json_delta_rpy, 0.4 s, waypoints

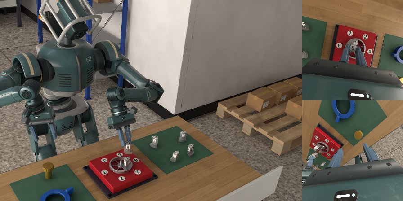R 412 -284 211, 11 19 -98, -56 -80 -22, 62. L 528 20 148, 49 0 -87, 0 -100 0, 19. Base. Camera 1562 -747 1071, -67 57 -48, 60 79 10

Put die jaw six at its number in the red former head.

{"right": {"position": {"x": -0.2, "y": -0.1, "z": 0.0}}, "left": {"position": {"x": 0.0, "y": -0.1, "z": -16.9}, "rotation": {"roll": 0.0, "pitch": 0.0, "yaw": -0.1}, "grip": 0.00}, "base": {"forward": -0.1, "left": 0.1, "turn_left": 0.0}}
